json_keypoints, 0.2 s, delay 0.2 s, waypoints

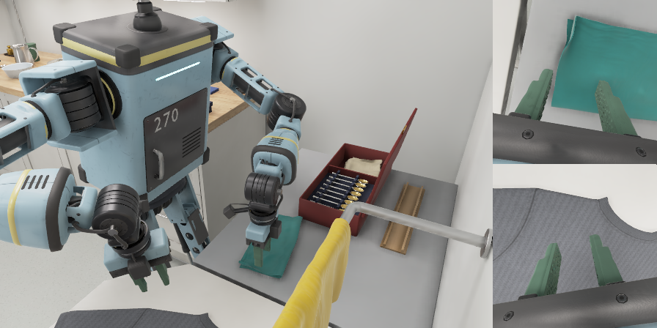R 305 -367 172, 1 21 -98, 71 69 15, 34. L 396 -81 50, -1 1 -100, -16 99 1, 50. Base. Camera 748 -717 750, -46 73 -50, 86 52 -2
{"right": {"points": [303.3, -391.7, 289.4, 285.4, -385.8, 167.8, 323.9, -348.4, 176.1]}, "left": {"points": [396.3, -81.9, 170.4, 390.2, -46.7, 50.6, 401.1, -115.7, 50.2]}, "base": [0.0, 0.0, 0.000]}

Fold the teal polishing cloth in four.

{"right": {"points": [304.6, -390.7, 289.4, 285.6, -384.6, 168.1, 324.5, -347.6, 175.9]}, "left": {"points": [395.8, -87.4, 144.4, 388.7, -49.5, 25.4, 401.2, -118.4, 23.4]}, "base": [0.7, -0.1, 0.000]}
